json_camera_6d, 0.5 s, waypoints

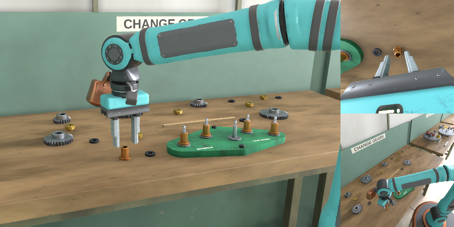R -113 67 962, -2 95 30, -86 14 -49, 40. Base. Camera 408, 2 -95 -30
{"arm": {"position": [-0.113, 0.067, 0.962], "rotation": [0.509, 0.270, -0.818, -0.861, 0.138, -0.490], "gripper": 0.040}, "base": [0.000, 0.000, 0.000]}

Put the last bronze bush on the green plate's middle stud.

{"arm": {"position": [-0.115, 0.092, 0.968], "rotation": [0.509, 0.269, -0.818, -0.861, 0.137, -0.490], "gripper": 0.040}, "base": [0.000, 0.000, 0.000]}
